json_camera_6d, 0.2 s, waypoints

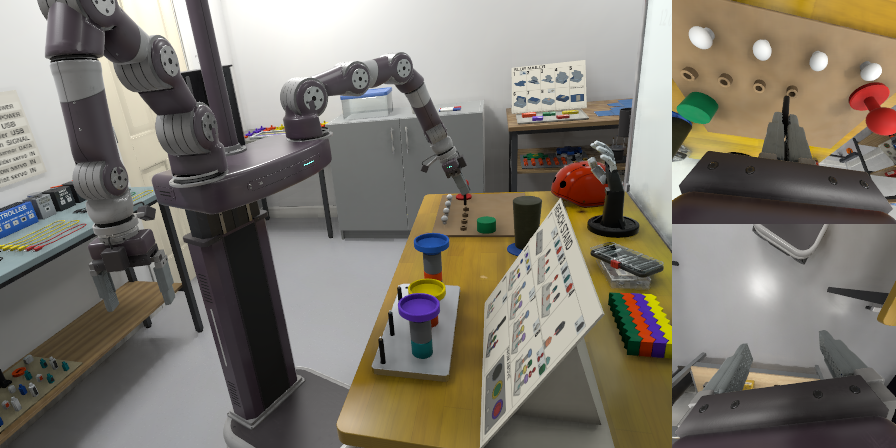R -350 134 823, 13 92 36, 99 -12 -4, 94. L 444 -118 1583, 50 84 21, 30 -40 87, 9. Base. Camera 1364, -13 -92 -37
{"right": {"position": [-0.350, 0.134, 0.823], "rotation": [-0.010, -0.364, 0.931, 0.992, -0.122, -0.037], "gripper": 0.094}, "left": {"position": [0.444, -0.118, 1.583], "rotation": [-0.813, 0.369, 0.451, 0.300, -0.399, 0.866], "gripper": 0.009}, "base": [0.000, 0.000, 0.000]}

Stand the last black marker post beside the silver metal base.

{"right": {"position": [-0.351, 0.134, 0.823], "rotation": [-0.010, -0.367, 0.930, 0.992, -0.123, -0.037], "gripper": 0.094}, "left": {"position": [0.420, -0.108, 1.542], "rotation": [-0.814, 0.366, 0.452, 0.303, -0.396, 0.867], "gripper": 0.000}, "base": [0.000, 0.000, 0.000]}
